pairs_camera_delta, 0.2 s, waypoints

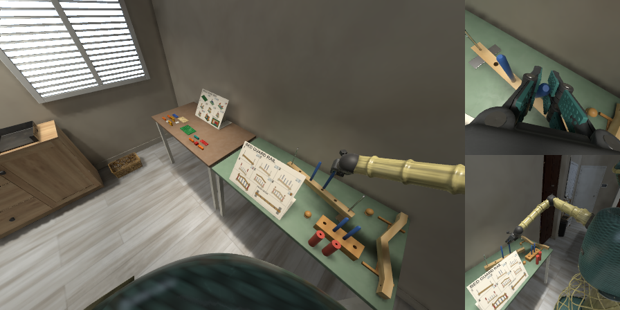R 580 83 869, 34 20 92, 85 35 -39, 14. Base. Camera 883, 0 -73 -68

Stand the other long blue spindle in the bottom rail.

position x=-2 y=+5 z=+5 grip=-14 | base forward=+0 left=+0 turn_left=+0.0
